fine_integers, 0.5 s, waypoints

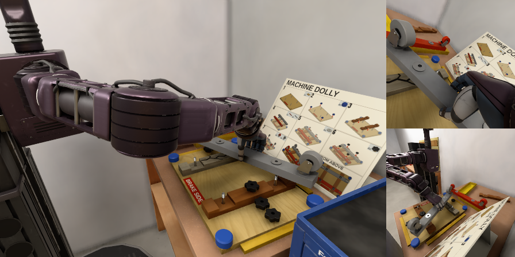R 512 -293 89, -3 11 -99, 91 41 2, 36, tips 12 16 104, 17 65 105, 3 64 106, -10 62 102, -24 61 92. Base. Camera 120 -725 435, 42 81 -41, 87 -49 -7
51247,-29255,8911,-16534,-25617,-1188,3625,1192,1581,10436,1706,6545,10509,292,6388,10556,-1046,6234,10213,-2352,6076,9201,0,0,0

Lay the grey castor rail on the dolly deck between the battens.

46372,-28577,9052,-8297,-29274,-568,2158,1489,5786,8540,1690,4204,9901,355,4971,10129,-1039,5690,10080,-2328,5883,9196,4,2,0
